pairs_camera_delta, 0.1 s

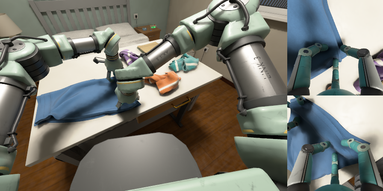R -91 17 531, -22 28 93, 42 89 -17, 35, tips 0 -22 146, 25 12 146, -23 12 146. L -167 -113 649, -11 49 87, -45 -80 39, 43, tips 0 25 147, 27 -15 146, -29 -15 146. Base. Head -8 48. Camera 1259, 0 -67 -74

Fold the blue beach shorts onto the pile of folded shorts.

R: position x=-2 y=+4 z=+0 rotation rx=-0.1 ry=+0.1 rz=+0.1 grip=-6 thumb thumb_x=+0 thumb_y=+4 thumb_z=+0 index index_x=-4 index_y=+1 index_z=+0 middle middle_x=+3 middle_y=-1 middle_z=+1 | L: position x=-3 y=+5 z=+0 rotation rx=-0.1 ry=-0.1 rz=+0.1 grip=-8 thumb thumb_x=+0 thumb_y=-6 thumb_z=-1 index index_x=-4 index_y=+1 index_z=+0 middle middle_x=+4 middle_y=+0 middle_z=+0 | base forward=+0 left=+0 turn_left=+0.0 | head pan=-0.1 tilt=+0.0
